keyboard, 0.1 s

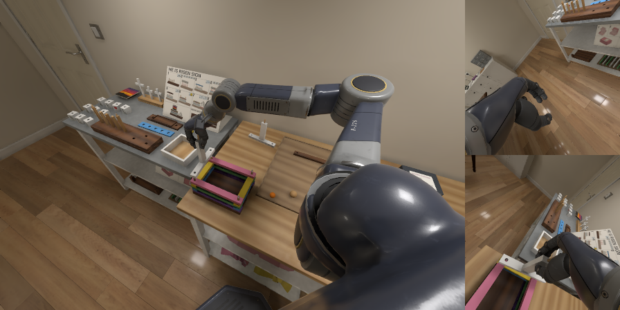R -122 427 462, 0 100 -1, -90 0 44, 9, tips 15 32 124, 24 55 125, 7 57 125, -10 42 56, -22 42 51. L -537 400 -21, 0 100 0, 70 0 -72, 32, tips 15 -23 124, 23 -70 125, 7 -70 125, -10 -40 66, -22 -39 59. Base. Head -34 46. Camera 651, 0 72 69, 100 0 0

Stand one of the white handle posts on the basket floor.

R> f2 s1 i1 e1 x9
